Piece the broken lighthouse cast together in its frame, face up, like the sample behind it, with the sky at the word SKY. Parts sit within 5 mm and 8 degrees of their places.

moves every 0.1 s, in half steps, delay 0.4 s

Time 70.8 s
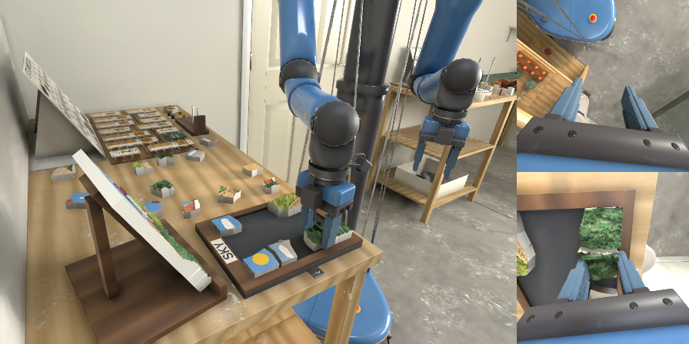C526 R534600378500600500565500424042e527537457 L612586432500600500591500459060e633543507

hold
R502498499
R500500500500500500510
R500500500500500500507
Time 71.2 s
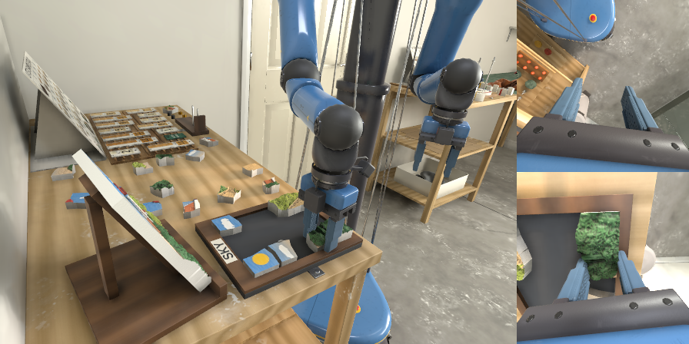C526 R535600377500600500565500424042e528537457 L612586432500600500591500459060e633543507

hold
hold
hold
hold
R500494500
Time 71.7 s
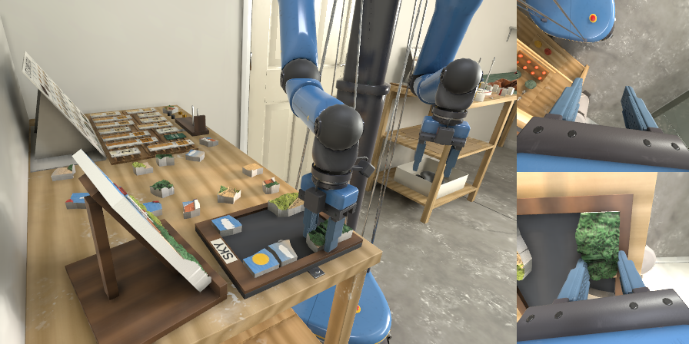C526 R535600377500600500565501424042e528537457 L612586432500600500591500459060e633543507

R500476500
R493460504
R457464518499502503500
R419476534497506505511
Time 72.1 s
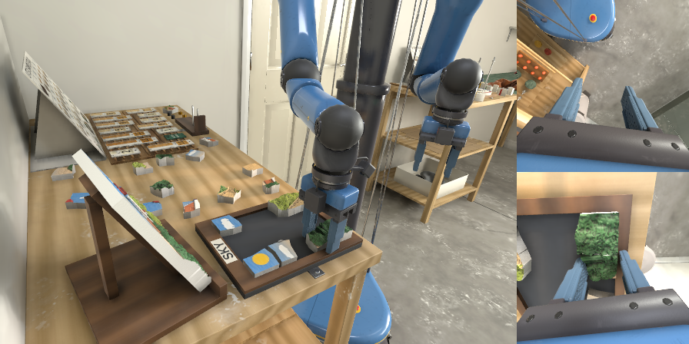C526 R535600377500600500565500424049e528537457 L612586432500600500591500459060e633543507

R396488544500510506500
R389498546500510506500
R387502547498510507500
R389502546498510507500
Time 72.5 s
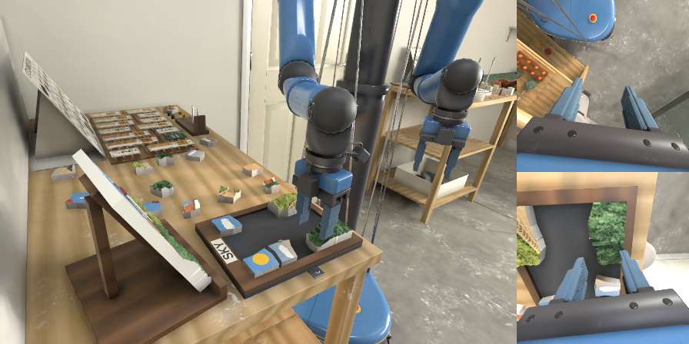C526 R529593380499600499564500423049e526538459 L612586432500600500591500459060e633543507

R388500544499510509500
R390500544499510509500
R389500546498508507500
R389500546498508507500
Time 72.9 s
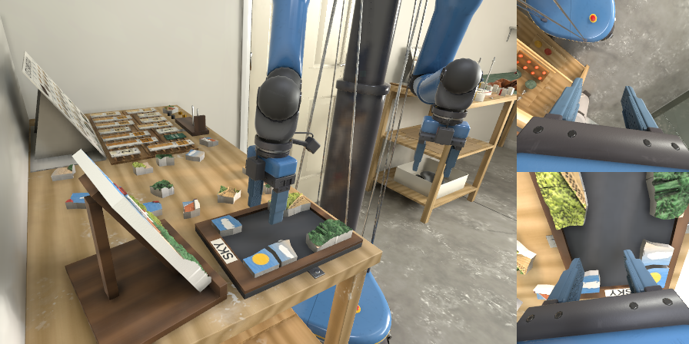C526 R505593390494600498558502419060e519544468 L612586432500600500591500459060e633543507

R389500546498510507500
R388500544498510507500
R390500544497510509500
R390500544497510509500
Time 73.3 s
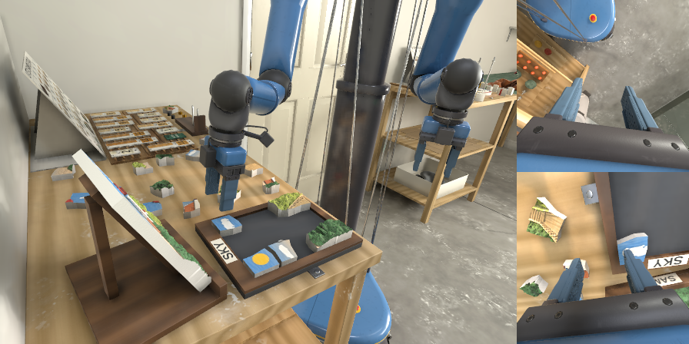C526 R480593399489599497552503415060e513547475 L612586432500600500591500459060e633543507

R391500545498510507500
R391498545498510507500
R388498544496508508500
R390500544496508508500
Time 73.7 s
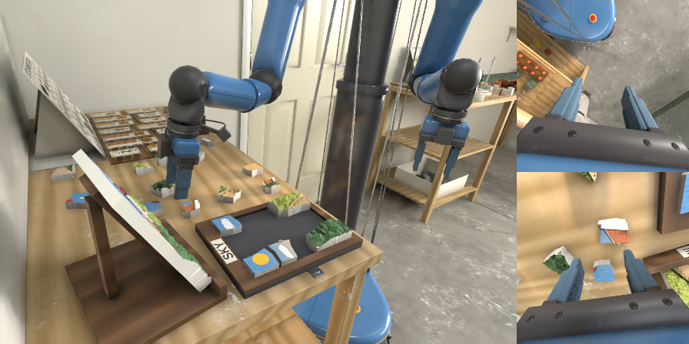C526 R456593409483599496545504411060e506547479 L612586432500600500591500459060e633543507

R388500544496510508500
R388498544496510508500
R390498544496510508500
R390498544496510508500
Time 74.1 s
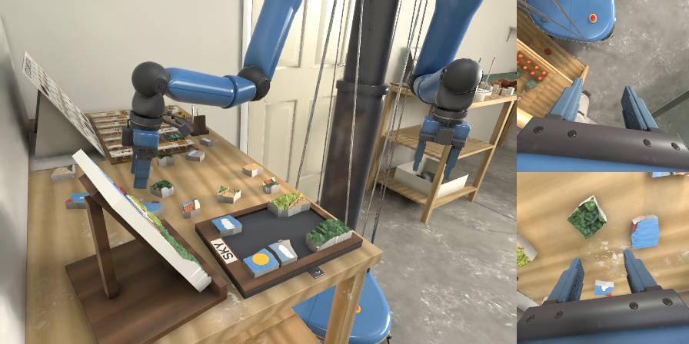C526 R431593419479598495539503408060e498546481 L612586432500600500591500459060e633543507

R388498544496508508500
R390498544496508508500
R398498541496508508500
R408498536496508506500
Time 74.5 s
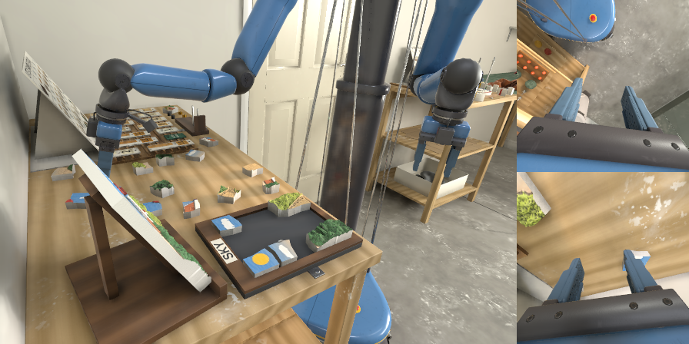C526 R407593429474596494532502405060e487542481 L612586432500600500591500459060e633543507

R431498526496506506500
R455496517
R479498507499502503500
hold
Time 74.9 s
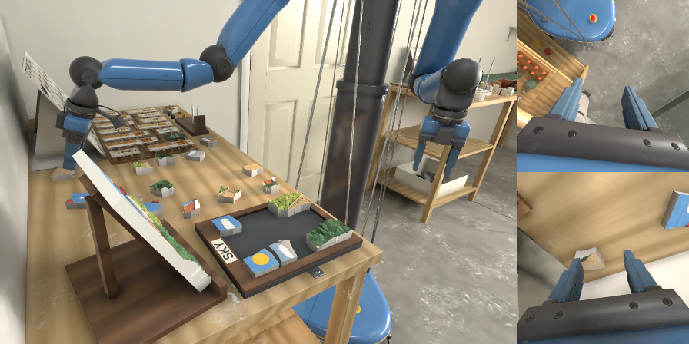C526 R383593439469595493526501403060e473534481 L612586432500600500591500459060e633543507

hold
hold
hold
hold
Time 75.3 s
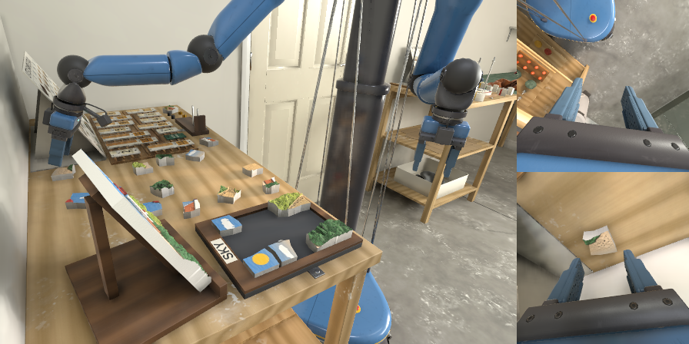C526 R375593442467594492524500403060e466528481 L612586432500600500591500459060e633543507

R500516500
R502532499
R502536499
R500534500
R500526500
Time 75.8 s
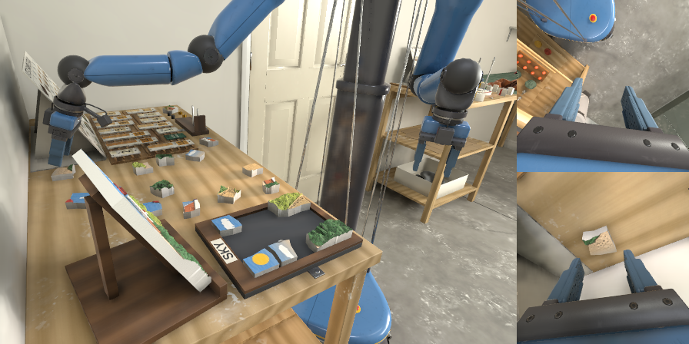C526 R375593442466594492524500403060e466528481 L612586432500600500591500459060e633543507

R500516500500500500460
R500506500500500500460
R500500500500500500460
hold
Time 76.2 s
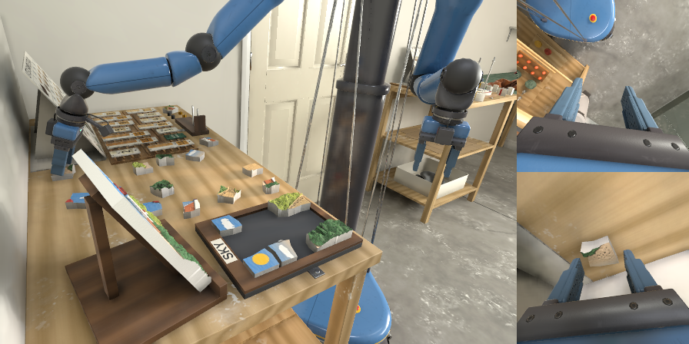C526 R375600442467594492524500403060e464526481 L612586432500600500591500459060e633543507

R500498500500500500460
R503502501500500500490
R503500501500500500490
R503482501499500498490
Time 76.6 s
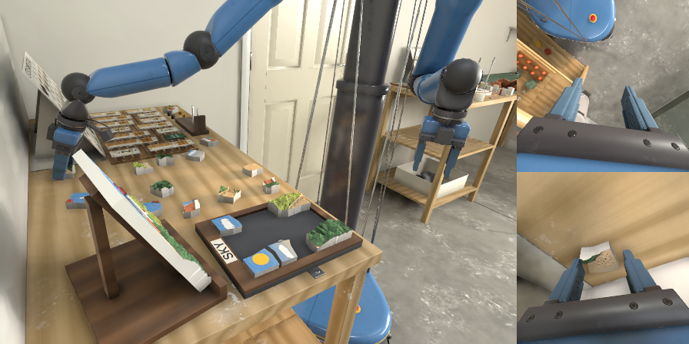C526 R375602442467594492524500403052e463525480 L612586432500600500591500459060e633543507

R503460497499500498490
R527442485500498500500
R559438473
R585460462
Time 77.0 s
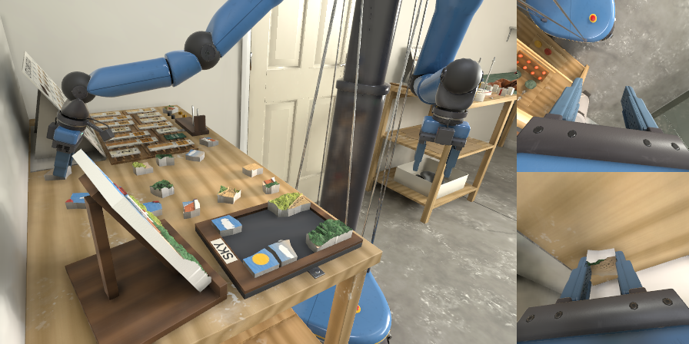C526 R375602442466594492524500403038e464526480 L612586432500600500591500459060e633543507

R601486453502498499500
R608500449
R606502449500498500500
R606502449
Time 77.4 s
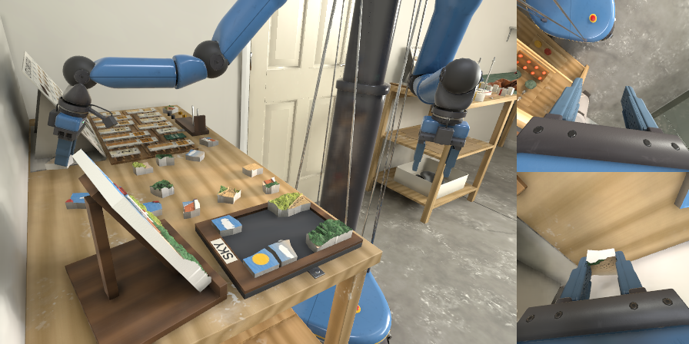C526 R381591439467594491525500403038e471532482 L612586432500600500591500459060e633543507

R606502449499498498500
R606502449499496498500
R608502449
R606502449500498500500
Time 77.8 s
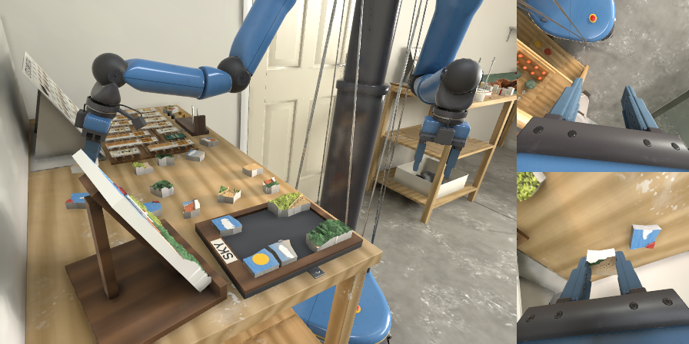C526 R404589428466594491526500403038e487542482 L612586432500600500591500459060e633543507

R606500449500498500500
R606500449500498500500
R606502449499496498500
R606502449
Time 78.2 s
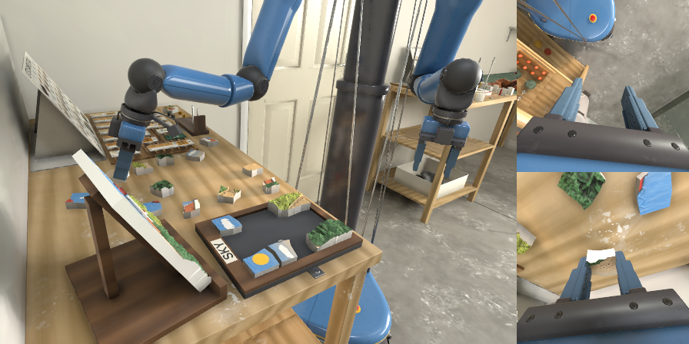C526 R427589417467594491527500404038e499546482 L612586432500600500591500459060e633543507

R606500449500498500500
R606500449500498500500
R606500449
R604500450499496498500
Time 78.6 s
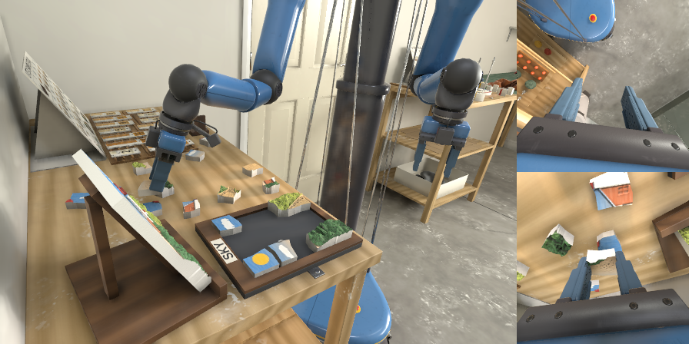C526 R450590406467594490529500404038e508548481 L612586432500600500591500459060e633543507

R604500450
R606502451
R606500449500498500500
R606500449500496500500
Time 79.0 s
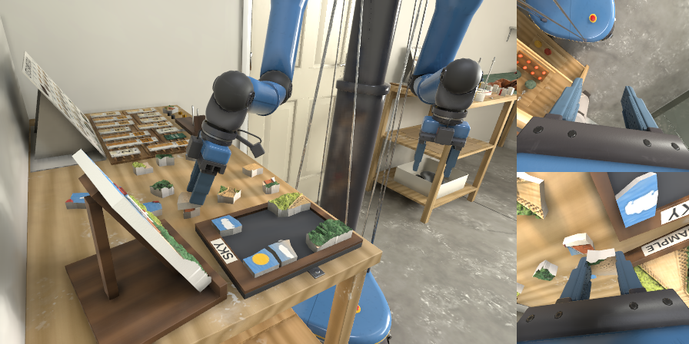C526 R474590395467594490530500405038e514548477 L612586432500600500591500459060e633543507

R604500450
R599500454499498498500
R588498459499498498500
R564498471
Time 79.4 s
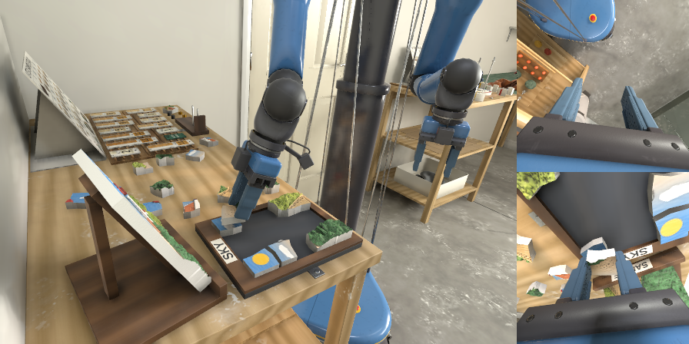C526 R497590384467594489532500405038e521545470 L612586432500600500591500459060e633543507

R542500480499498498500
R520500491
hold
hold
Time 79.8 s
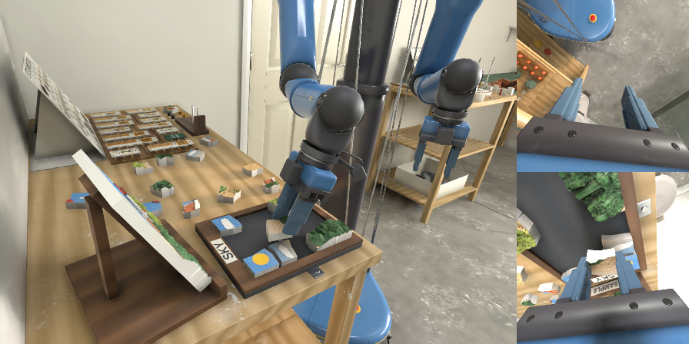C526 R519590374467594489534500406038e529539460 L612586432500600500591500459060e633543507

hold
R503500503500486500500
R508502506500470500500
R511504507500468500500
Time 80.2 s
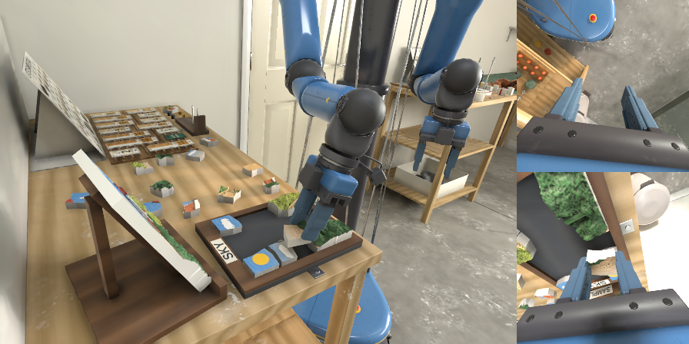C526 R524590371468594488534500406038e531537457 L612586432500600500591500459060e633543507

R509504508501474502500
R504508505500484500500
R501514502
R500524500500500500500
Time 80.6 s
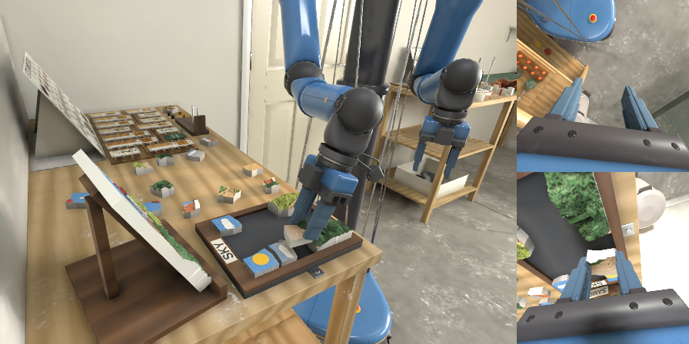C526 R525591372470594485545500411038e531539460 L612586432500600500591500459060e633543507

R500532500
R500526500
R501528502
R502530499
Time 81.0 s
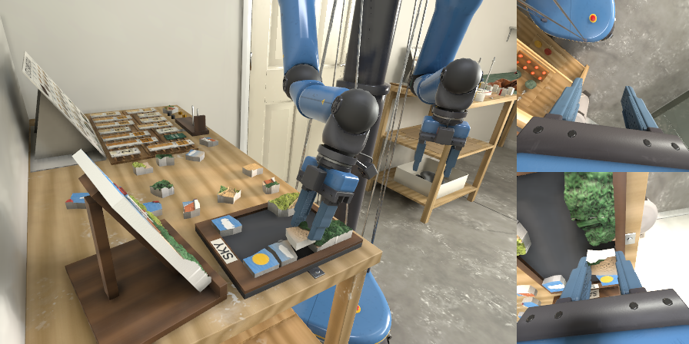C526 R526592373472594481556500417038e530541463 L612586432500600500591500459060e633543507

R505530496
hold
R503530497
hold
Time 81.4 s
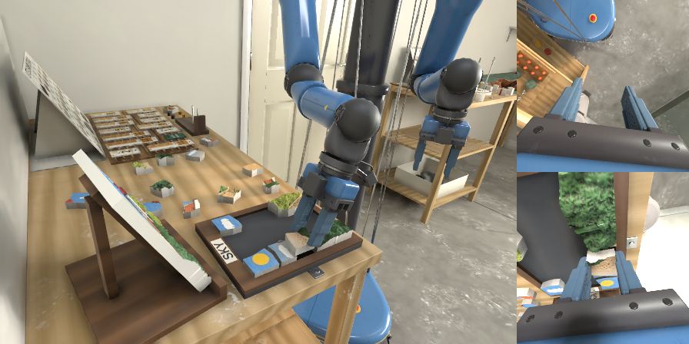C526 R526595373469593480555501417038e531541463 L612586433500600500591500459060e633543507

hold
R502506499
R500486500502498487500
R496478499504500480500
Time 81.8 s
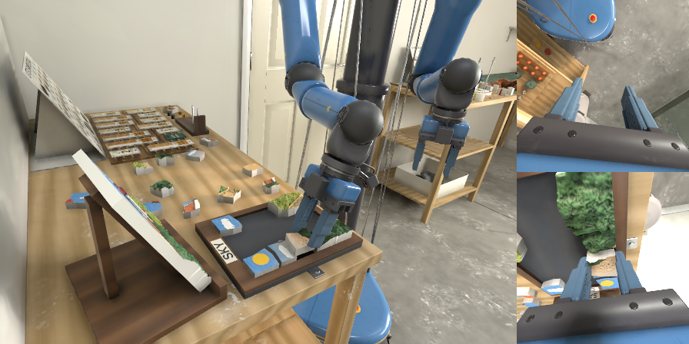C526 R527596373467593481555502416038e532540462 L612586433500600500591500459060e633543507

R497480503507500475500
R500486506507500470500
R499490504507502470500
R499494503507502470500
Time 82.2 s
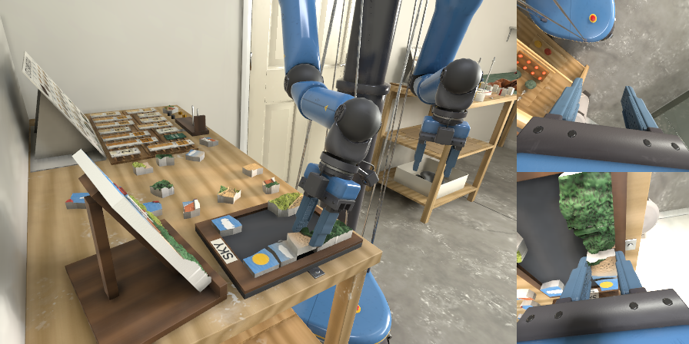C526 R527595372472594481556500417038e531541462 L612586432500600500591500459060e633543507

R501498502509502468500
R500500500509502468500
R498500501507502470500
R499498503503502482500
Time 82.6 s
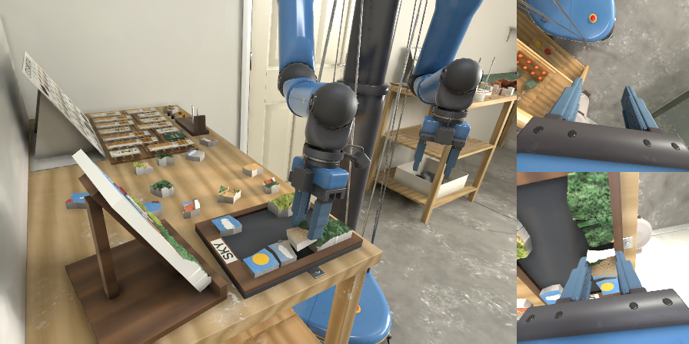C526 R527591373492599486554493416038e526540461 L612586432500600500591500459060e633543507

hold
hold
hold
hold
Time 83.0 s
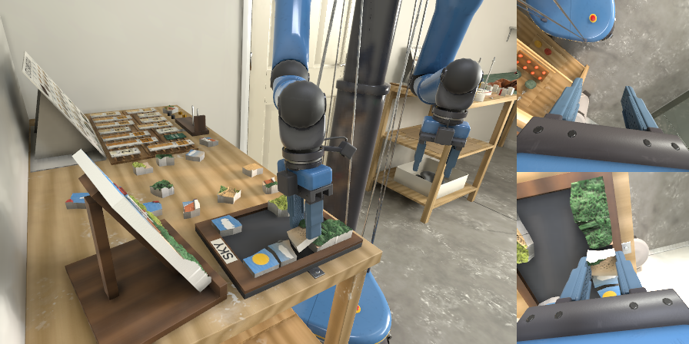C526 R526591373515599492551486415038e521538458 L612586432500600500591500459060e633543507

hold
R500502500502500499500
R500502500
hold
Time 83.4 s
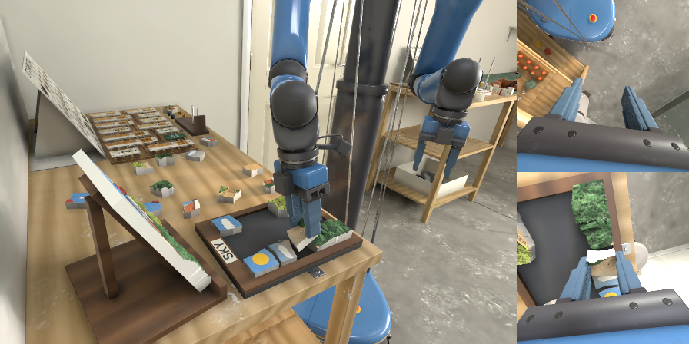C526 R526591374518598492550484415038e520538458 L612586432500600500591500459060e633543507

hold
R485488499
R473478500
R477486501
